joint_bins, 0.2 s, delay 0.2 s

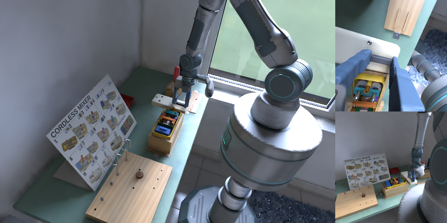R joints 31 46 126 6 13 -119, 372 -200 884, -6 6 -100, -99 15 7, 48. Torso joints 320. Base. Camera 351 767 1661, 8 -75 -66, -97 -20 10

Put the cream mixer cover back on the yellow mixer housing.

124 113 132 128 139 146 110 128 128 128 128
